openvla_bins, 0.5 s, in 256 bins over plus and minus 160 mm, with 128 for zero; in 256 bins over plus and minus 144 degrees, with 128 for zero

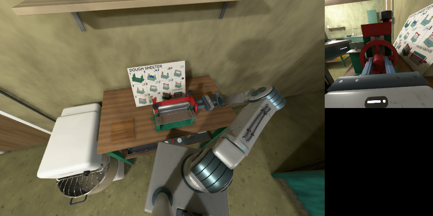R 239 -21 794, -98 18 -12, -21 -81 55, 31. Base. Head 11 56. Camera 736, 0 -55 -83

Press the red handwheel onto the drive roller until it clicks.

121 129 128 128 128 128 49 128 128 128 128 128
